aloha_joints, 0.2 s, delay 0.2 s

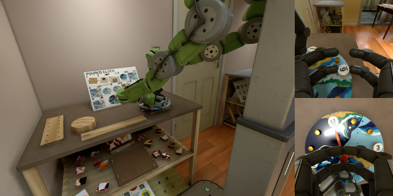R joints -37 2 51 42 140 110 -73, 480 79 923, 10 -3 -99, -27 -96 0, 0, tips 18 -7 130, 18 6 130, -18 6 130, -18 -6 130. L joints 19 -19 56 27 110 -130 14, 374 69 919, -10 -95 -29, -99 10 0, 17, tips 18 16 131, 18 -17 131, -18 -17 131, -18 17 131. Torso joints 844. Base. Camera -230 537 1211, 81 -47 -34, -51 -86 -5
[0.332, -0.328, 0.979, 0.468, 1.927, -2.277, 0.250, 0.13, 0.018, 0.016, 0.131, 0.018, -0.017, 0.131, -0.018, -0.017, 0.131, -0.018, 0.017, 0.131, -0.649, 0.031, 0.886, 0.725, 2.441, 1.916, -1.269, 0.00, 0.018, -0.007, 0.130, 0.018, 0.006, 0.130, -0.018, 0.006, 0.130, -0.018, -0.006, 0.130, 0.844, 0.000, 0.000, 0.000]

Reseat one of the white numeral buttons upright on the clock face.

[0.309, -0.236, 0.921, 0.421, 1.932, -2.344, 0.202, 0.14, 0.018, 0.017, 0.130, 0.018, -0.017, 0.131, -0.018, -0.011, 0.129, -0.018, 0.013, 0.129, -0.648, 0.032, 0.885, 0.724, 2.442, 1.915, -1.269, 0.00, 0.018, -0.005, 0.129, 0.018, 0.003, 0.129, -0.018, 0.004, 0.129, -0.018, -0.004, 0.130, 0.844, 0.000, 0.000, 0.000]
